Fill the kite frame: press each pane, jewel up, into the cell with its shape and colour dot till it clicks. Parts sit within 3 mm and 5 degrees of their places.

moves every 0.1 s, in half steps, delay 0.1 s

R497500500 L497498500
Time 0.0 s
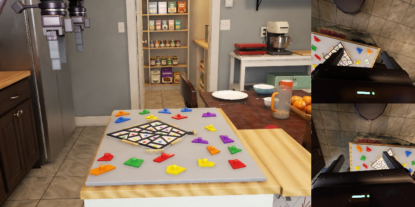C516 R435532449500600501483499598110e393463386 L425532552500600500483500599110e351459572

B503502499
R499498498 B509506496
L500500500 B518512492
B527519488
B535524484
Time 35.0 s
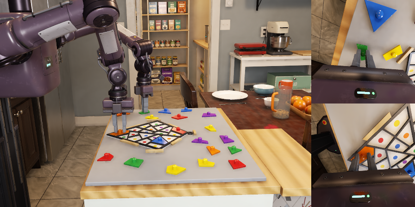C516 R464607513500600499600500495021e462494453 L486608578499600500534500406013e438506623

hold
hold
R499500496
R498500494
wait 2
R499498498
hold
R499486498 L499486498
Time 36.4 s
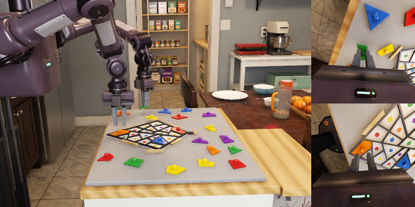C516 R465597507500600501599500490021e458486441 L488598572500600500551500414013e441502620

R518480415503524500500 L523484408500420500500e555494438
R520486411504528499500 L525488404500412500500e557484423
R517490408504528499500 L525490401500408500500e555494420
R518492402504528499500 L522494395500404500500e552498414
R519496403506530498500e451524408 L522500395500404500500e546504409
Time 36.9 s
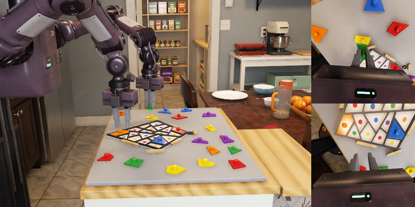C516 R471592483502600505594500465027e447486415 L495594546499600500597501478013e455500600

R520500405506530498500e449552406 L524504397499406498500e540502406
R517506408504526499500e449560417 L523510402499410498500e533510407
R518510415503526497500e449548436 L521512409500414500500e528522411
R515514426502524496500e456544450 L518514420500424500500e518520415
R514514437500520497500e463538464 L516516433499434498500e515516426
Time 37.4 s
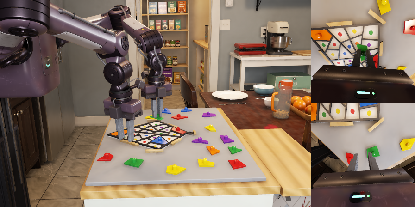C516 R477594458506599509581500442027e432500393 L501597519499600500581501559013e463503575

R509510455502514499500 L511512455499454498500
L504506483499478498500
hold
R498498504
hold
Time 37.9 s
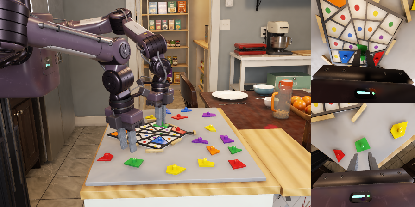C516 R479596450508599510576500435027e428503390 L504599511500600499561500579013e464505570

hold
hold
R497498503
R498498507
hold
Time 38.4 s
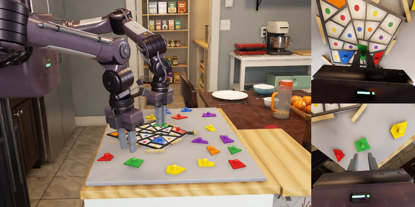C516 R479596450508599510576500435027e428503390 L504599510500600499561500579013e464505570

hold
L497500503
hold
L497500503
R502508509 L497510503
R508518515 L495522504
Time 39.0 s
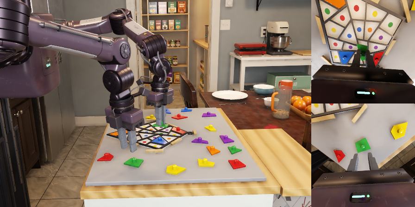C516 R479596450508599510576500435027e429503391 L504600511500600499561500579013e464506570

R510524518 L497526505
R509526516 L498522504
R505524514 L498516501
R501524510 L496512501
R500520506 L496514501
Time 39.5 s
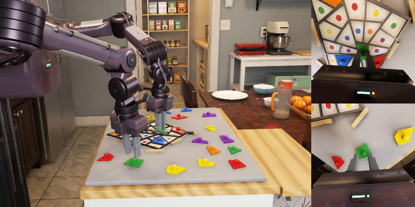C516 R482603454507599509576500435027e435505394 L504606511500600499561501579013e465509569

R500518503 L497516503
R500512503e508516503 L498516501
R498510501500500500473e504518499 L498518501500500500510
Re503514500 L498508501501500502508
R501502502 L497496503
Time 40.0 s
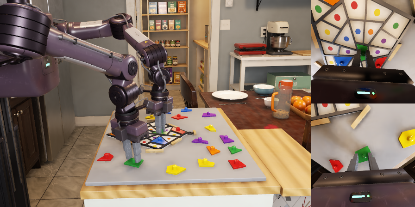C516 R481608454508599509576500435027e436508394 L503608511501600500561500579013e465510568

L497494503
hold
hold
L497496503
hold
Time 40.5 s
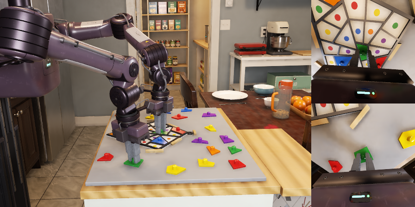C516 R482608455508599510576500435013e436508394 L503607511500600500561500579021e465510569

hold
hold
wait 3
L497498503
L498498504
hold
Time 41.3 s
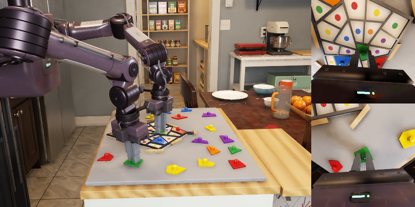C516 R482608454508599510576500435013e436508394 L503607511500600500561500579021e465510569

R497498503 L497498503
hold
hold
R498476501 L497476503
R498454507499498498500 L498454507500504500500
R505448536497488500500 L509448529499518498500
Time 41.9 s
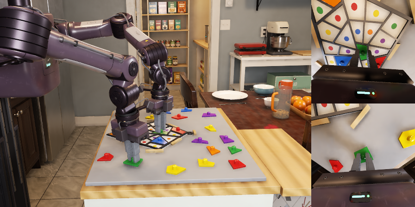C516 R482605455508599510576500435013e435507393 L504603511500600500562500579021e465507570

R511452567498478501500 L520452557500532500506
R520464592500470500500e561470563 L532464579500542500500e488464532
R523478608500464500500 L537478587500550500500
R524486615500462500500 L538484595500558500500
R523490621500460500500 L540486600500562500500
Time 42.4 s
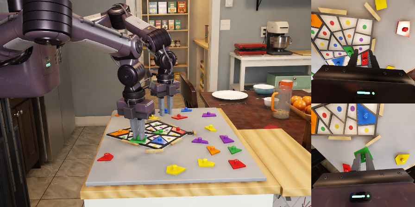C516 R487595477505599510590500457013e451500411 L512594529500600500586500551027e461498581

R523492626502456499500 L543488603500562500500
R524496631502456499500e550494621 L543492606500564500500
R526502626500458500500 L544498605500564500500e497512518
R525506622500458500500 L542504602500562500500e502526517
R522510616502460499500 L538510595500560500500e507532508
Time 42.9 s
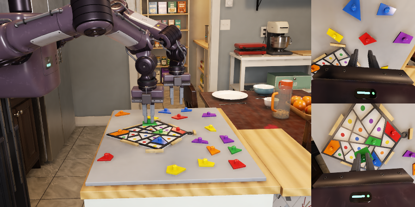C516 R494595511500599511600501497013e463499445 L524592558499600500600500493027e459498589

R521512606502464499500 L536510586502556499500e509532498
R517514589502468499500 L529512576502548499500e512536489
R514514573502474499500 L524512561502538499500e512536487
R507508542502484499500 L512508532502522499500e511528485
L501500507
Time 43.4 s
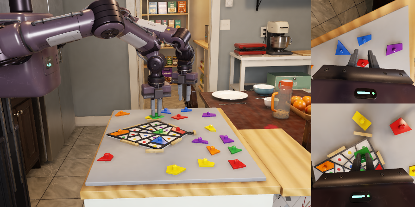C516 R500599537496599511596501527013e463503470 L534596580500600500587500451027e461505589

hold
hold
L495498497500500500500
hold
R499500496
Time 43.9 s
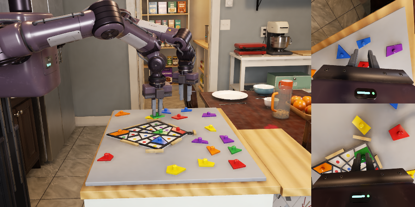C516 R500599537496599511596500528013e463503470 L534596579500600500586500449027e461505589

R499502493
hold
hold
hold
hold
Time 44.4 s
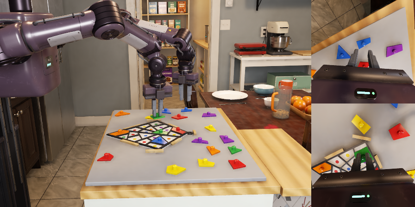C516 R500599537496599511596500528013e463503469 L534596580500600500586500450027e461505589

R493510501 L498510504
R490522504 L499520508
R491526502 L501526507
R494522500 L502526509
R496516498 L500526506
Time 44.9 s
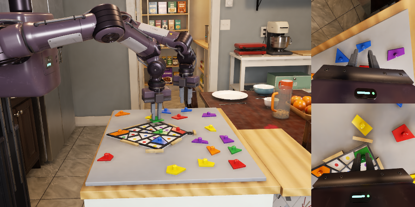C516 R499604538496599511596500528013e464506470 L535602582499600500586500450027e462509588

R496512498 L498522504e509532486
R496514498 L497520503e508532485
R496518498 L494518500
R497516497 L496512498
R497518497500502500510 L496508498500500500473
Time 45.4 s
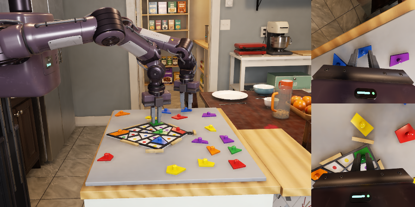C516 R499607538497599512596500528013e464508471 L535607582500600500586500450027e463514586

R497508497500502500508 L497506500
R497496497 L497504500
R497494497
hold
R496494498
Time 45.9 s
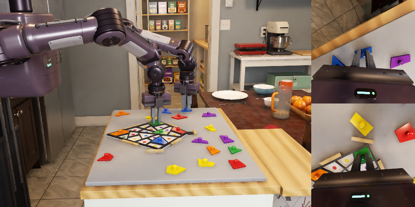C516 R499607538497599512596500527013e464508470 L536608583499600500586500450013e463515586

R496494498
hold
hold
hold
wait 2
L493498495
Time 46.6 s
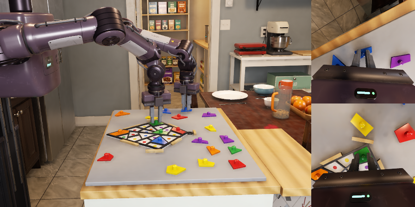C516 R499607538497599512596500527021e464507470 L535608583500600500586500450013e463515586

L492496494
L493496495
hold
R497498497
hold
R497492497 L493492498
R497472497 L493472498
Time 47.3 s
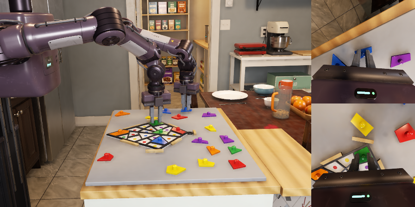C516 R499607538497599512596500527021e464507470 L535608582499600500586500450013e463514587

R504454489500502500500 L489452491500502500500
R522448462503514500500 L472446466500506500500
R544452438507526502506 L454454442500512500500
R562464416510534502500 L444468424500516500500
R571476405510540502500 L440480414501518502500
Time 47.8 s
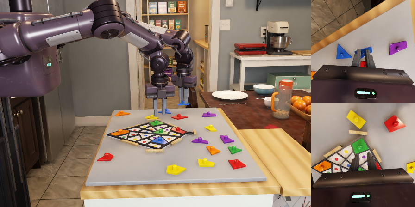C516 R506595529498599515599500514021e464501457 L529597574500600500583500444013e459504594

R578484397510544499500 L435488408501520502500
R582488393511546498500 L433490402498520501500
R585490391511548498500 L427494399498520501500e504492486
R585494388511548498500 L426498397500522500500e509492474
R585500388510546496500 L429502398500522500500e512496465
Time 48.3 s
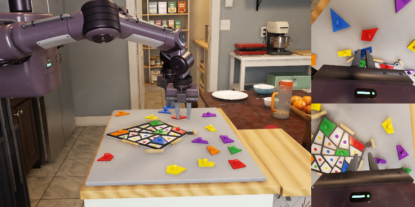C516 R529592500507597524596500471027e464505438 L511594547500600500571500429013e458501593

R585504391510546494500 L433506402498520501500
R580506398509542492500 L435510408498520501500
R573510407508538493500 L440514417500518500500
R562512422506534495500 L448516429500516500500
R546512441503528495500 L458516446500512500500
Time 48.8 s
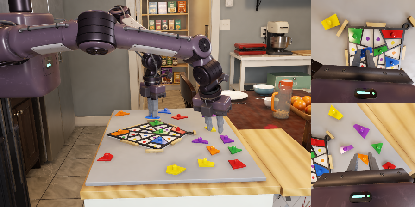C516 R552594471522594527576501436027e464512434 L494597522500600501556501417013e462502582

R522506470 L476508473
R503498495500504497500 L492502494498502501500
hold
R494498502
hold
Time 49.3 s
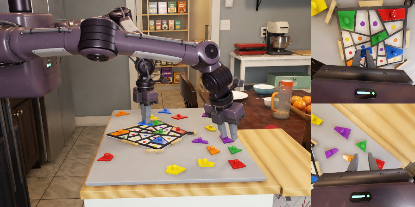C516 R557595465527593526570500428027e464514434 L490599516499600500552501415013e463503580

hold
R494500502 L501498504
R493498504 L502500506
R493498504
hold
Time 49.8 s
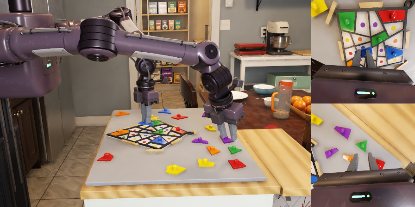C516 R557595466527593526570500429027e464514434 L490599517499600500552501415013e463503580

hold
R505498512 L498510501
R516500521 L498522501
R518512524 L498526501
R514522519 L498522501499500498500
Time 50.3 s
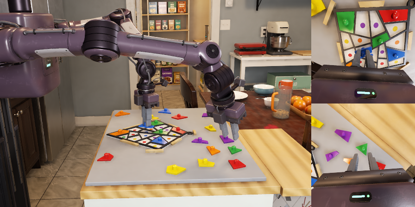C516 R560597469526593526570500428027e466516443 L491603517499600500552501415013e463506579

R509528516 L497516500
R506528513 L496512501
R502526511 L496514501e502504490
R497524508 L498518501
R494520502e498520510 L498516501
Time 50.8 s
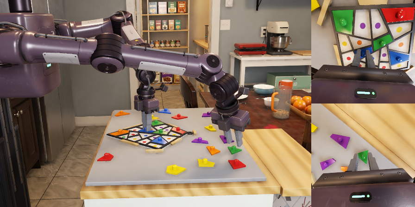C516 R563605472526593526570500429027e466526455 L490607517499600500552500415013e464507579

R494516500500500500473e500514503 L498518501502500499510
R493510498 L498508501500500500508
R494504500 L498496501
L498494501
hold
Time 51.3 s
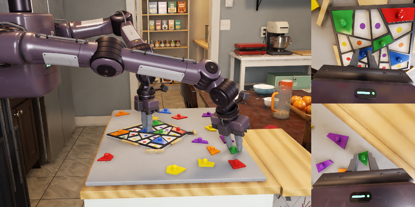C516 R564608472526593526570501429027e466527455 L491607517500600500552500415021e464507579

L496494501
R489496499
hold
hold
hold
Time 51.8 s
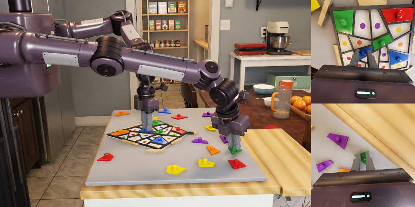C516 R564607472526593526570500429013e466527455 L491607517500600500552500415021e464507579

hold
R492476499 L497478500
R489458499499504498500 L497456503500502500500
R476458503500516500500 L499456511500506500500
R463468509501528502500 L503468521500512500500
R460472512500532500500e491478436 L504474526500516500506
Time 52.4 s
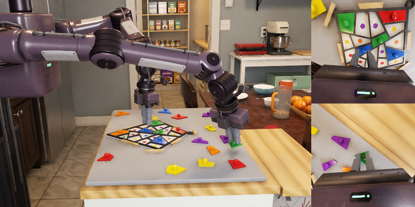C516 R562600473529593524564500423013e466517444 L491599518500600500550500413021e462502582

R448480516498544501500e491500438 L506476534500520500500
R435484523498562501500 L510482547500528500500
R423484528500576500500 L513486558500534500500
R416488531500582500500 L513488563500538500500
R410490531498590501500 L514488568500540500500
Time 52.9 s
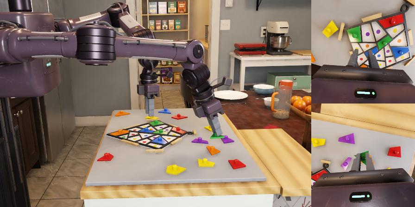C516 R546595478537593505513500401013e462517429 L494594530500600500525500403027e458497591

R406492532498594501500 L515490569500540500500
R406496532498590501500e517488565 L517492568500540500500e489496518
R409500532500586503500e515446580 L514494562500538500500e483486523
R410498531500586503500e507420593 L513494560500538500500
R405498528498590501500e498418603 L514496565502540499500
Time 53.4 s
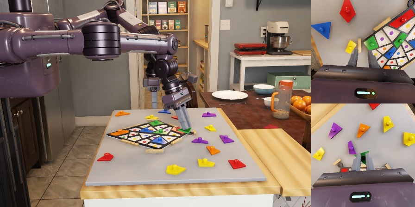C516 R521594487528593476434501425013e465508445 L499592548499600500488500401027e452493600

R398500529498596501500e491436601 L516498566502542499500
R396502533498598501500e488460590 L517500568500542500500e487510527
R396504536500598503500e487478573 L517502568500542500500e488518529
R398508536501594502500e488484553 L516506566500542500500e488516526
R403508535501590502500e489486536 L515506559500540500500e493518522
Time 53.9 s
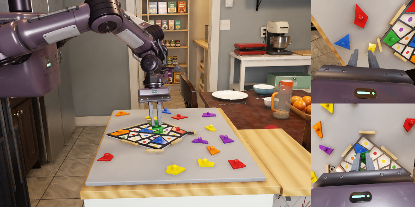C516 R494595496499593463400501504013e462496465 L504593567500600500450500413027e448494609

R410510534501584502500e491486524 L513508555502536499500
R419512532501576502500e494486511 L512508550502532499500e495516512
R429512528501568502500e497492500 L510508545500528500500e498520513
R440512523501556502500e505508488 L506510537500524500500
R467508513501532502500 L504506520500514500500
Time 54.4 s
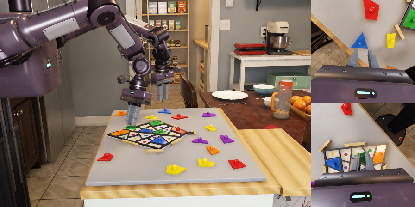C516 R472598505475593473428501569013e461494465 L508596582500600500426500433027e445498613

hold
R497498500
hold
hold
hold
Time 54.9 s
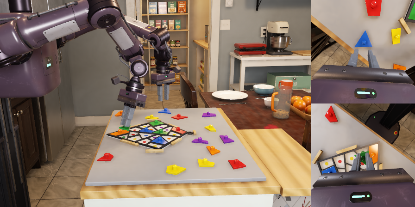C516 R470598506472593475434500575013e462494464 L509596584500600500423500436027e446498613

R499498496 L496498495
R500498494 L496496495
hold
hold
hold
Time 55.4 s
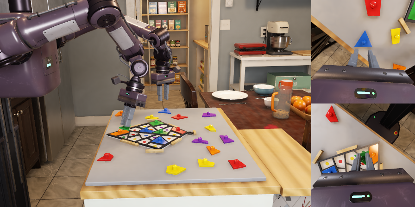C516 R470598506472593475434500575013e462494464 L508596583500600500423500436027e445498613

R492512494 L502510493
R487524488 L505520488
R487526488 L507524486
R489522491 L507524486e518524487
R492516494 L505524488e515530492
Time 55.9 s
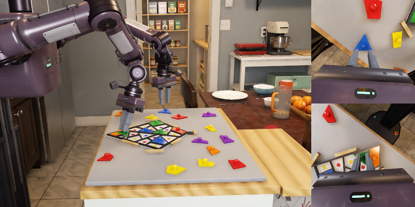C516 R468604504472593475434500575013e463497463 L510601581499600500423500436027e448502611

R496514495 L502524493e513526491
R499516498 L499522496
R499518498 L497518497
R499520498 L499512498
R499524498500500500510 L500510500502500499473
